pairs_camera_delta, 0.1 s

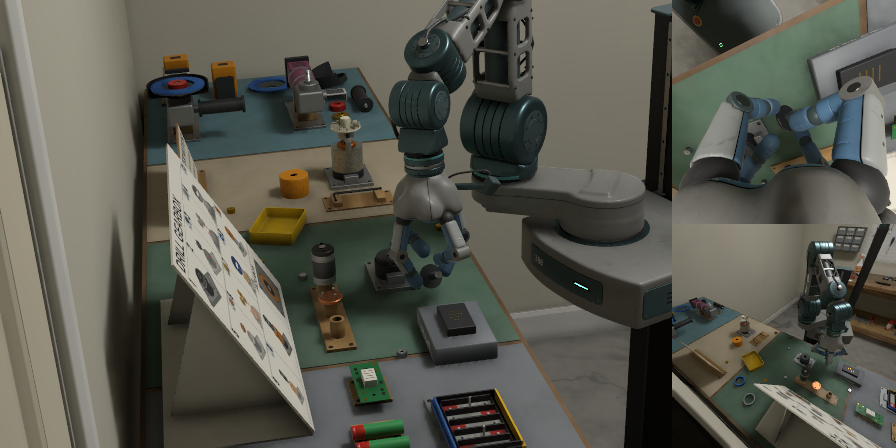R 148 70 1714, 10 93 34, -85 26 -46, 32, tips 0 -20 157, 21 0 125, 0 31 160, -21 0 124. Base. Camera 838, -6 -91 -41

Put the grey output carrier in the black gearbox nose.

position x=+8 y=-4 z=+9 rotation rx=+6.6 ry=-0.6 rz=+4.0 grip=-15 thumb thumb_x=+0 thumb_y=+5 thumb_z=-3 index index_x=+0 index_y=+0 index_z=+0 middle middle_x=+0 middle_y=-8 middle_z=-3 ring ring_x=+0 ring_y=+0 ring_z=+0
